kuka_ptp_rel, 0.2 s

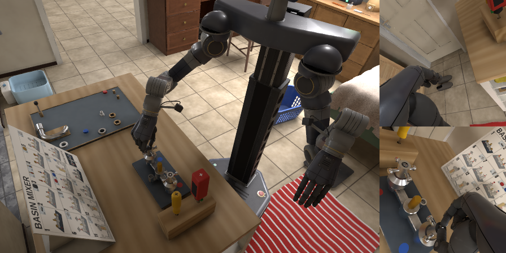R joints 48 45 -63 105 36 -84 16, 517 -177 952, 0 0 -100, 96 26 0, 0, tips 18 35 106, 19 55 108, 7 44 68, -10 41 61, -22 40 55. L joints 75 30 -32 130 45 -115 -8, 346 351 1016, 0 0 -100, -100 0 0, 96, tips 15 12 123, 21 -106 124, 4 -106 125, -13 -107 122, -28 -104 102. Torso joints 600. Base. Camera 937 320 1693, -58 -43 -70, -62 78 4

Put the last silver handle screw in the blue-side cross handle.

R: PTP_REL {A1 0.07, A2 -0.30, A3 -0.21, A4 0.00, A5 -0.28, A6 0.20, A7 -0.03}
